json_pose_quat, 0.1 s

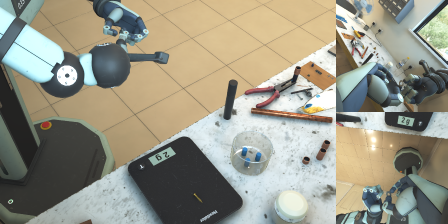R 417 -187 240, -8 100 -1, -26 -3 -97, 4, tips 15 26 90, 15 49 92, 5 36 58, -8 35 51. L 415 -164 239, 7 -100 -1, -96 -7 26, 16, tips 14 -20 91, 14 -59 92, 5 -37 62, -9 -34 55. Camera 598 -791 733, -9 66 -75, 99 14 0
{"right": {"position": [0.417, -0.187, 0.240], "rotation": [0.695, -0.706, 0.065, 0.120], "gripper": 0.004, "thumb": [0.015, 0.026, 0.090], "index": [0.015, 0.049, 0.092], "middle": [0.005, 0.036, 0.058], "ring": [-0.008, 0.035, 0.051]}, "left": {"position": [0.415, -0.164, 0.239], "rotation": [0.543, 0.578, -0.412, 0.449], "gripper": 0.016, "thumb": [0.014, -0.020, 0.091], "index": [0.014, -0.059, 0.092], "middle": [0.005, -0.037, 0.062], "ring": [-0.009, -0.034, 0.055]}}

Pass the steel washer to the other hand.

{"right": {"gripper": 0.000, "thumb": [0.015, 0.029, 0.089], "index": [0.016, 0.047, 0.090], "middle": [0.005, 0.036, 0.059]}, "left": {"position": [0.419, -0.178, 0.239], "rotation": [0.542, 0.578, -0.412, 0.449], "thumb": [0.014, -0.019, 0.091], "index": [0.014, -0.060, 0.091], "middle": [0.005, -0.037, 0.063]}}
